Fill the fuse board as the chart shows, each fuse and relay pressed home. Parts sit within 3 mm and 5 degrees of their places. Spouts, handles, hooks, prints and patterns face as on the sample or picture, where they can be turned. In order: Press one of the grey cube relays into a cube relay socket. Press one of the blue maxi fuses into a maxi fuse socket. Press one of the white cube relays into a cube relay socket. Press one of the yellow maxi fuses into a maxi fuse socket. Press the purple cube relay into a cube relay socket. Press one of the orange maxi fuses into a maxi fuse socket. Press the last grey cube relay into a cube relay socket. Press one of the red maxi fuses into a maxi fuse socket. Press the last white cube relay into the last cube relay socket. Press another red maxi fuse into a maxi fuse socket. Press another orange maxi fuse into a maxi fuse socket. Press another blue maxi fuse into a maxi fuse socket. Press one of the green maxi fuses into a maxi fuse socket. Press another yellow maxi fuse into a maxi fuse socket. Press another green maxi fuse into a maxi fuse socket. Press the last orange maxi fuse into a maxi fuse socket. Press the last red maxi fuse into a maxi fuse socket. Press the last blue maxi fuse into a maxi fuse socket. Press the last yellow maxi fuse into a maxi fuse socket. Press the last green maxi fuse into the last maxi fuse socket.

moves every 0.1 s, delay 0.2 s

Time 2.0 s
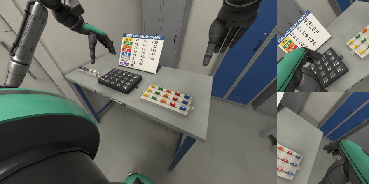C541 R554536331500600500561500579096t515488623i521606624m504606625r487607622l472604602e589510246 L457544363501600500439500420096t515512623i521394624m504394625r487393622l472396602e394551305 E537537

hold
R500497499 L500497499
R499490499e498488497 L499490499e503497503
R499481499e496478495 L498482499e505492504
R499474499e495471494 L498475499e504484503
R499473498e494472494 L499473498e503479503
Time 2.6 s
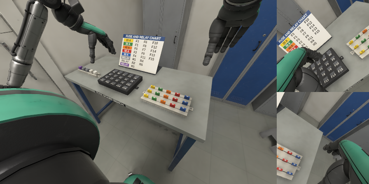C541 R554535331500600500561500579096t515488623i521606624m504606625r487607622l472604602e589510246 L457543363501600500439501421096t515512623i521394624m504394625r487393622l472396602e395553306 E537537

R500475499e495474495 L499474499e503479503
R501478501e496476496 L500478501500499500500e502481501
R501478502e496476496 L501479501e502481501
R500480501e497478497 L500480501e502482501
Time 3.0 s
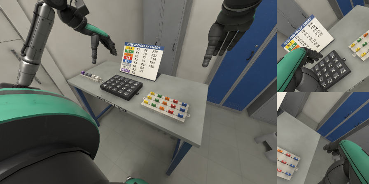C539 R556534334500600500561500579096t515488623i521606624m504606625r487607622l472604602e589509247 L460542366501600500439501421096t515512623i521394624m504394625r487393622l472396602e399555312 E537537

R500481500e498479497 L499480500e503483501
R501483500e498478497 L500482500e504485501
R501488500e499480497 L500487500e505490501
Le506498502
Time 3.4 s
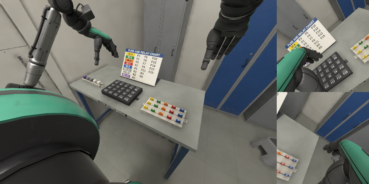C538 R558536337500600500561500579096t515488623i521606624m504606625r487607622l472604602e589509248 L462544369501600500439501421096t515512623i521394624m504394625r487393622l472396602e402557314 E537537

L500500501
R501501501
hold
hold
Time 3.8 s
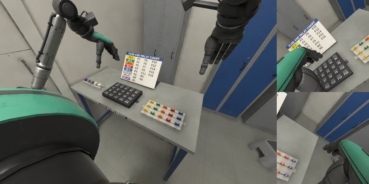C538 R559539337500600500561500579096t515488623i521606624m504606625r487607622l472604602e589509248 L463546370501600500439501421096t515512623i521394624m504394625r487393622l472396602e404560316 E537537

L500498499
B500503500
B502508501
B503515502
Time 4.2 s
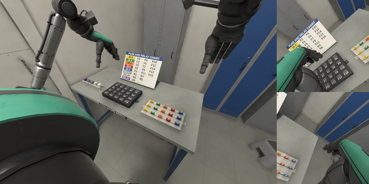C538 R559538338500600500561500579096t515488623i521606624m504606625r487607622l472604602e589508248 L463546370501600500439501421096t515512623i521394624m504394625r487393622l472396602e404560316 E537537

B504521503
L497502504499500500500 B505527503
L497501502 B507533503
B508539504
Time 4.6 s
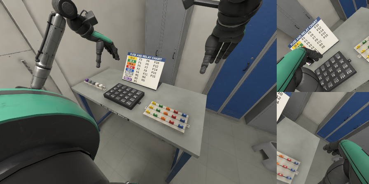C538 R559538338500600500561500579096t515488623i521606624m504606625r487607622l472604602e590508247 L463546370501600501439501421096t515512623i521394624m504394625r487393622l472396602e405560315 E537537

B508543505
B509547506
B510551506
B511554506
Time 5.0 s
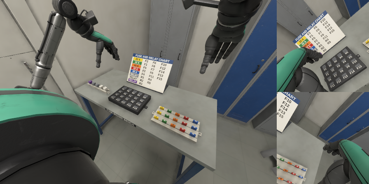C538 R559538338500600500561500579096t515488623i521606624m504606625r487607622l472604602e591508246 L463546370501600500439500421096t515512623i521394624m504394625r487393622l472396602e406559314 E537537

B511557506
B512559506
B512560507
B512561507
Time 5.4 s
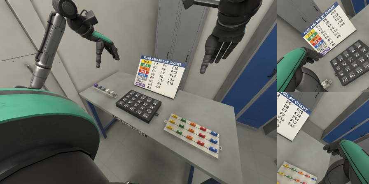C538 R559538338500600500561500579096t515488623i521606624m504606625r487607622l472604602e591508245 L463546370501600500439500421096t515512623i521394624m504394625r487393622l472396602e406559313 E537537

B511561507
B511560507
B511558507
B511556506
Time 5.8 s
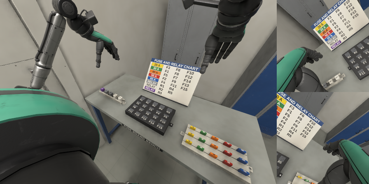C538 R559538338500600500561500579096t515488623i521606624m504606625r487607622l472604602e591508245 L463546370501600500439500421096t515512623i521394624m504394625r487393622l472396602e407559313 E537537

B511553506
B510549505
B509545505
B508541505
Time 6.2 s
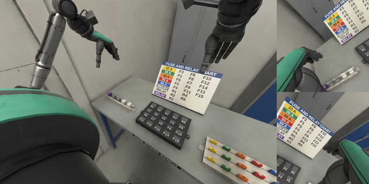C538 R559538338500600500561500579096t515488623i521606624m504606625r487607622l472604602e591508245 L463546370501600500439500421096t515512623i521394624m504394625r487393622l472396602e406559313 E537537

B507536504
B506531503
B505525503
B504519502
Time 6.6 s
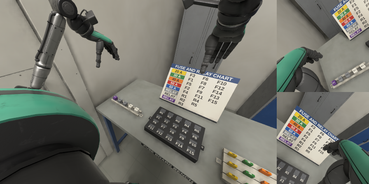C538 R559538337500600499561500579096t515488623i521606624m504606625r487607622l472604602e591508246 L463546370501600500439500421096t515512623i521394624m504394625r487393622l472396602e406559314 E537537

B503512501
B501506501
hold
hold
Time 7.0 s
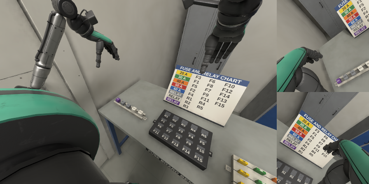C538 R559538337500600499561500579096t515488623i521606624m504606625r487607622l472604602e590508247 L463546370501600500439500421096t515512623i521394624m504394625r487393622l472396602e405559315 E537537

hold
hold
hold
E496501
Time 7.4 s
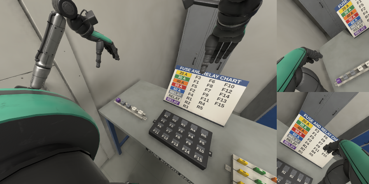C538 R559538338500600500561500579096t515488623i521606624m504606625r487607622l472604602e589508248 L463546370501600500439500421096t515512623i521394624m504394625r487393622l472396602e404559316 E537537

E477507
E446517
E413528
E392534
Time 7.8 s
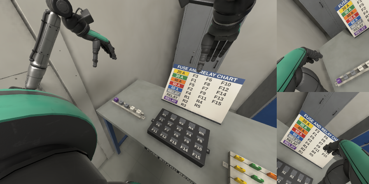C539 R554538340500600500557500582096t515488623i521606624m504606625r487607622l472604602e588508252 L456546368501600500443500418096t515512623i521394624m504394625r487393622l472396602e400559311 E535538

E388535
E404530
E436521
hold
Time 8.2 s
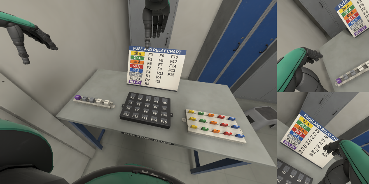C547 R503535355500600500517500599096t515488623i521606624m504606625r487607622l472604602e571506290 L402543338501600500484500401096t515512623i521394624m504394625r487393622l472396602e376556263 E510546

hold
hold
hold
hold
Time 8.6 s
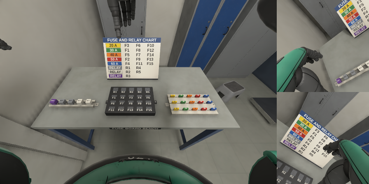C550 R483534355500600500501500600096t515488623i521606624m504606625r487607622l472604602e561505302 L386542322501600500500500400096t515512623i521394624m504394625r487393622l472396602e373556243 E500549

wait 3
Ri501500500m501500500r500484501l500495502
Ri502500500r500456492l502471507
Rm502500500r502438465l506442491
Ri502500500r503452448l507441463
Rr503478457l505466455
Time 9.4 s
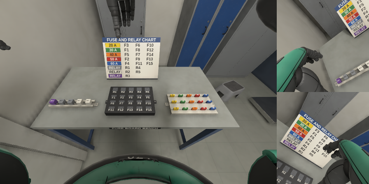C550 R483534355500600500501500600096t515488623i522605624m505606625r487588622l472595606e561505302 L386542322501600500500500400096t515512623i521394624m504394625r487393622l472396602e373556243 E500549

Rl501492466
Rr500500495l500500489
Rr500500496l501500495
Rl500501498
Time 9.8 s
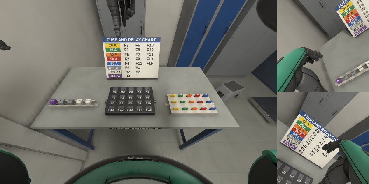C550 R483534355500600500501500600096t515488623i524605624m506606625r490540570l479538565e561505302 L386542322501600500500500400096t515512623i521394624m504394625r487393622l472396602e373556243 E500549

R499502499498500502500l500500498
R498505497496501505500l500501499
R498507495493502509500e507506502
R497508493490502512500e510505501
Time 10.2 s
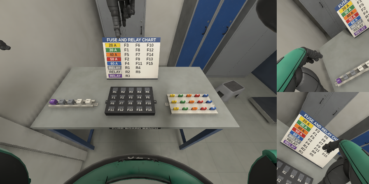C550 R482535355499600499501501600096t515488623i524605624m506606625r490540567l479539560e561505302 L386542322501600500500500400096t515512623i521394624m504394625r487393622l472396602e373556243 E500549

R495509491488503515500e511508502
R494510490485505517500e513511502
R493509487482506520500e516514502
R493506486479508523500e519515501
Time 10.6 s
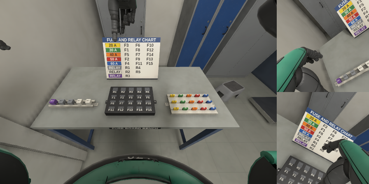C550 R480538351482597486503515599096t515488623i524605624m506606625r490540567l479539559e565508303 L386542322501600500500500400096t515512623i521394624m504394625r487393622l472396602e373556243 E500549

R494502485476510525500e521516500
R495497485473512526500e522518499
R497491487470514528500e524522498
R499485490466516529500e525523496
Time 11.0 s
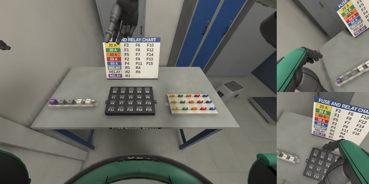C550 R476541344449578463504546589096t515488623i524605624m506606625r490540567l479539559e573514303 L386542322501600500500500400096t515512623i521394624m504394625r487393622l472396602e373556243 E500549

R504480494462517530500e526524494
R509474500459519531500e527525492
R516470507456520531500e529525488
R525470515453520530500e528525486
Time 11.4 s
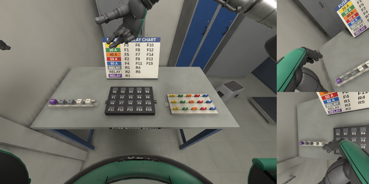C550 R474533339416526453494582556096t515488623i524605624m506606625r490540567l479539559e584524301 L386542322501600500500500400096t515512623i521394624m504394625r487393622l472396602e373556243 E500549

R534470523450521530500e528525483
R542474531448520530500e528525480
R551480537446519531500e528522477
R559489541444519531500e528520474
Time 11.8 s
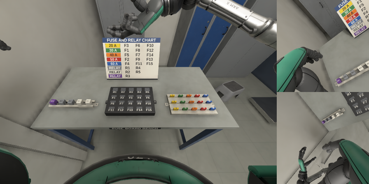C550 R483518347408462488462592500096t515488623i524605624m506606625r490540567l479539559e596535295 L386543322501600500500500400096t515512623i521394624m504394625r487393622l472396602e373556243 E500549

R566499543443518532500e528517470
R571510542443516533500
R573520538444515533500
R574531532444514534500
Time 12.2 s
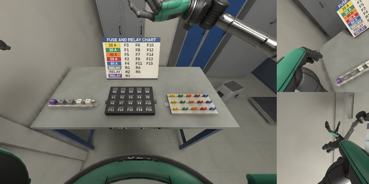C550 R509512366439443555421543457096t515488623i524605624m506606625r490540567l479539559e608542284 L386542322501600500500500400096t515512623i521394624m504394625r487393622l472396602e373556243 E500549

R572539524446513535500
R569546516448513535500
R564550508449513535500
R558551499451513535500
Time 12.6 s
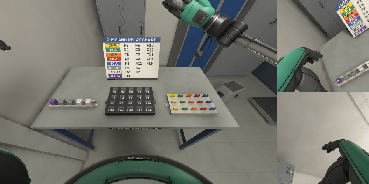C550 R542526382475488596411465473096t515488623i524605624m506606625r490540567l479539559e617547270 L386542322501600500500500400096t515512623i521394624m504394625r487393622l472396602e373556243 E500549

R552550491454513534500
R545548484457513533500
R541545478461514529500
R544543470466515516500
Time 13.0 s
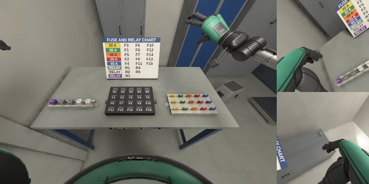C550 R567550381483548586443424531096t515488623i524605624m506606625r490540567l479539559e623544256 L386542322501600500500500400096t515512623i521394624m504394625r487393622l472396602e373556243 E500549

R548539464470515504500
R545532460473513498500e503475468 Le500500501
R539527459475512497500e500472474
R532523460476511497500e498471479
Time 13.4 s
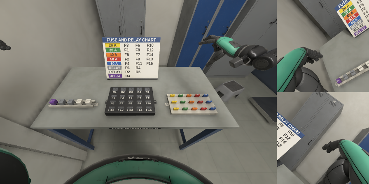C550 R587570367482581556475441577096t515488623i524605624m506606625r490540567l479539559e627536242 L386542322501600500500500400096t515512623i521394624m504394625r487393622l472396602e373556243 E500549

R527516462479510497500e496474483
R521513465481508497500e496477484
R517510468484507497500e495479488
R514507472486506497500e495480491
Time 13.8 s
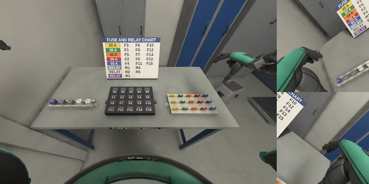C550 R602581349493596527489473595096t515488623i524605624m506606625r490540567l479539559e626524232 L386542322501600500500500400096t515512623i521394624m504394625r487393622l472396602e373556243 E500549

R511505477488505497500e495483495
R507503482491504498500
R504502488494503499500
R503501493496502499500
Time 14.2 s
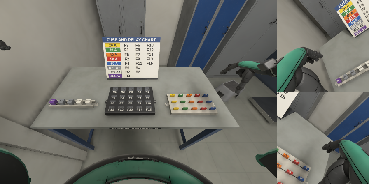C550 R609584335499600506497494600096t515488623i524605624m506606625r490540567l479539559e624515228 L386542322501600500500500400096t515512623i521394624m504394625r487393622l472396602e373556243 E500549

hold
hold
hold
hold
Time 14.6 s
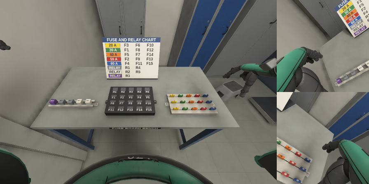C550 R610585331500600500501500600096t515488623i524605624m506606625r490540567l479539559e623513227 L386542322501600500500500400096t515512623i521394624m504394625r487393622l472396602e373556243 E500549

Li501500500r500505501
Lm501500500r500528499l501515506
Li502500500m502500500r501560478l505546502
Lr502559452l507563478
Lr504535447l506548454
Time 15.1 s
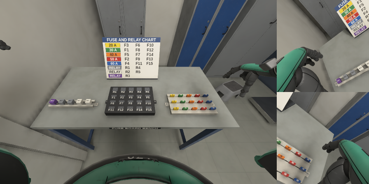C550 R610585331500600500501500600096t515488623i524605624m506606625r490540567l479539559e623513227 L386542322501600500500500400096t515512623i522395624m504394625r487411622l472404606e373556243 E500549

Ll504520457
Ll500501478
Ll501500496
R500502499t500504501i500493501m500496500 L500503501t500496501i501507501m500504500l500499497
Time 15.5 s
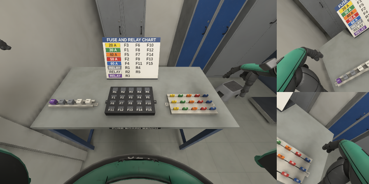C550 R610585332500600500501500600096t515488623i524605624m506606625r490540567l479539559e623513227 L386542322501600500500500400096t515512623i523394624m506394625r490460568l479462564e373556243 E500549

R500509499t500510501i500487501m500490500 L498512504t500490501i501513501m500510500
R500518500t500511501i500486501m500488500 L496523507t500489501i500514501m500512500
R500527501t500513500i500489500m500488500 L495534511t500487500i500512500m500512500
R500533501t500512500i500489500m500488500 L494542514t500488500i500511500m500512500
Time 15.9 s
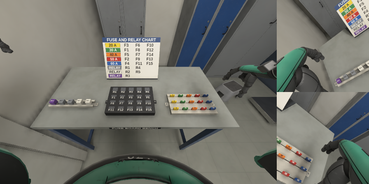C550 R610588331500600500500500600088t515495624i524595626m506600625r490540567l479539559e623513227 L386546323501600501500501400088t515505624i524405626m506400625r490460566l478461560e373557243 E500549

R500538500t500513500i500489500m500488500 L492549516t500487500i500511500m500512500
R500539500t500514500i500489500m500488500 L491553516t500486500i500511500m500512500e510522489
R500536500t500512500i500488500m500488500 L492554516500500501500t500488500i500505500m501512500e509518489
R500529500t500510500i500488500m500488500 L491554517t500497500i500505500m501505500
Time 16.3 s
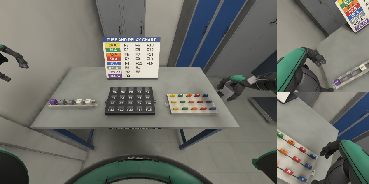C550 R610603331500600500500500600058t515510624i524581626m506585625r490540567l479539559e625518231 L383565329501600500500500400058t515490624i524419626m506416625r490460566l478461559e377568241 E500549

R500520500t500509500i500487500m500488500 L491554517t500498500i500503500m500505500
R500513499t500509500i500494500m500489500 L491554517t500501500i500501500m500501500
R500506500500500500500t500509500i500495500m500495500 L491553516t500495499i500503499m500504499r500500498l501500499
Rt500503500m500496500 L491551516t500497500i500501500m500501500r500500499l501500500
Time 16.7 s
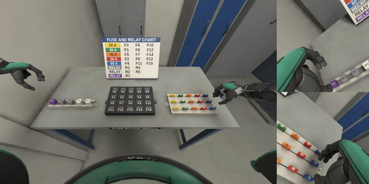C550 R610614331500600500500500600031t515522624i524566626m506570625r490540567l479539559e626524235 L379588336501600500500500400043t515483624i524425626m506424625r490460566l478461559e381575237 E500549

Rt500503500 L492545514500500500500t500497500i500503500m500502500
Rt500503499i499497499m500496499r500500499 L494537512t500501500i500499500m500499500r500500501
Rt500502500i500500499m500499500 L496527509t500501500
Ri500501500 L497517505i500499500m500499500
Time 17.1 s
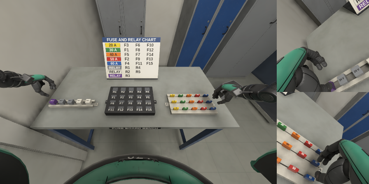C550 R610615331500600500500500600021t515528624i524563626m506564625r490540566l479539559e626525235 L376609343501600499499499400038t515480624i524427625m506427625r490460565l479461559e385580238 E500549

hold
hold
L500499500
hold
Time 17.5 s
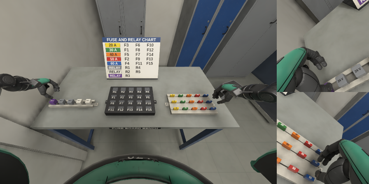C550 R610615331500600500500500600019t515530624i524564626m506563625r490540566l479539559e626525235 L376615345501600500500500400040t515481624i524426625m506426625r490460566l479461559e386581239 E500549

L501502500
L502505499
L504511496500500501500
L507518493
L508521493501500500500
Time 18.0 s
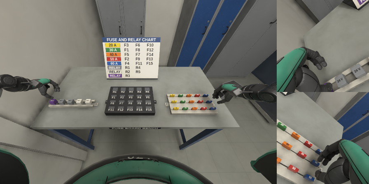C550 R610615331500600500500500600019t515530624i524564626m506563625r490540566l479539559e626525235 L376616345501600500500500400040t515481624i524426625m506426625r490460566l479461559e386582239 E500549

L507516495
L504512497
L502512498
L500512499
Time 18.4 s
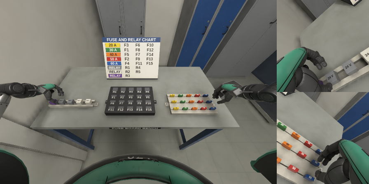C550 R610615331500600500500500600019t515530624i524564626m506563625r490540566l479539559e626525235 L379623342500600501500501400040t515481624i524426625m506426625r490460566l479461559e389585235 E500549

L500511500
L500510500t500496500i500504500m500504500
L500508500t500495500i500505500m500505500
L500505500i500505500
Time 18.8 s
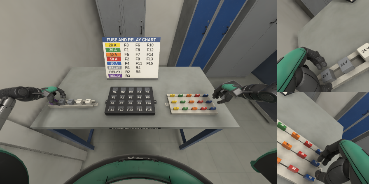C550 R610615331500600500500500600019t515530624i524564626m506563625r490540566l479539559e626525235 L379629342500600501500501400040t515481624i524426625m506426625r490460566l479461559e390586235 E500549

L500503500t500496500i500505500m500505500
Lt500497500i500505500m500505500
Lt500497500i500505500m500505500
Lt500499500i500505500m500505500
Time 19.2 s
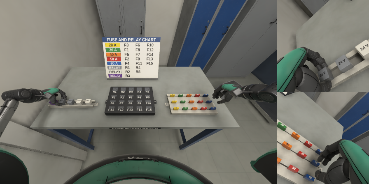C550 R610615331500600500500500600019t515530624i524564626m506563625r490540566l479539559e626525235 L380631342500600501500501400029t515476624i524432625m506431625r490460566l479461559e391587235 E500549

Lt500498500i500501500m500501500
L500497500t500493499i499502499m500502499r500499498l500500499
L500492500t501487497i499504498m500503498r500500497l500500497
L500484500t501486497i499506498m499505498
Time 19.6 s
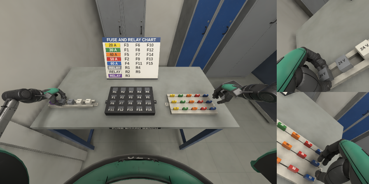C550 R610615331500600500500500600019t515530624i524564626m506563625r490540566l479539559e626525235 L379631342500600501500501400025t515476625i524435626m507435626r490460566l479461559e391587235 E500549

L500474500i499507499m499507498r500500497
L506468502i499508498r500500497l501499498
L520467507l501499498
L534474511t501487497r500500497l501499498
